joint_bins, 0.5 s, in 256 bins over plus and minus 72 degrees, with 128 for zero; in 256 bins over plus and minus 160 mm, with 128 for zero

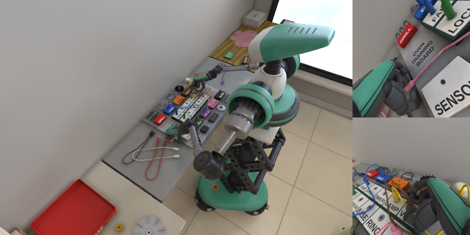R joints 19 50 -38 97 99 -33 -3, 461 -115 868, -14 73 -67, 96 27 9, 2, tips 20 33 107, 22 56 108, 7 45 63, -10 44 56, -22 42 50. L joints 7 72 -43 127 11 -60 58, 373 288 823, 1 22 -97, -100 8 1, 14, tips 17 -26 107, 17 -67 108, 7 -43 75, -10 -40 66, -21 -39 60. Torso joints 318. Base. Camera -98 951 1942, 37 -55 -75, -83 -56 0

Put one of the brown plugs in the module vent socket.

133 132 121 133 109 131 144 0 128 128 128 128 128 128 128 128 128 128 128 128 128 128 128 128 128 128 128 128 128 128 21 129 124 128 129 132 128 128 128 128 128 128 128 128 128 128 128 128 128 128
